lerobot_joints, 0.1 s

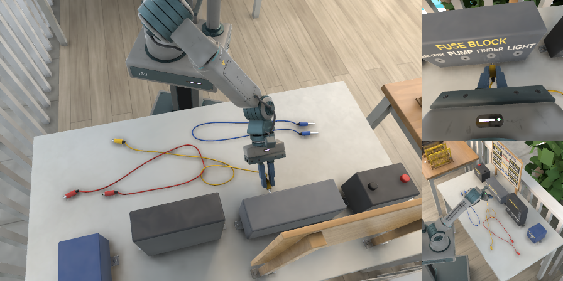R joints -19 51 42 110 -126 47 -56, 517 442 52, 68 32 -66, 42 -91 0, 14. Torso joints 531. Base. Camera 872 325 875, -48 -8 -87, -21 98 2
{"j1.pos": -18.7, "j2.pos": 50.7, "j3.pos": 41.8, "j4.pos": 110.1, "j5.pos": -125.6, "j6.pos": 46.9, "j7.pos": -55.6, "grip.pos": 12, "t1.pos": 530.8, "forward.pos": 0.0, "left.pos": 0.0, "turn_left.pos": 0.0}

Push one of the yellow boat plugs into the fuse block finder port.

{"j1.pos": -18.7, "j2.pos": 50.7, "j3.pos": 41.7, "j4.pos": 109.9, "j5.pos": -125.4, "j6.pos": 46.4, "j7.pos": -56.2, "grip.pos": 0, "t1.pos": 530.8, "forward.pos": 0.1, "left.pos": 0.0, "turn_left.pos": 0.0}
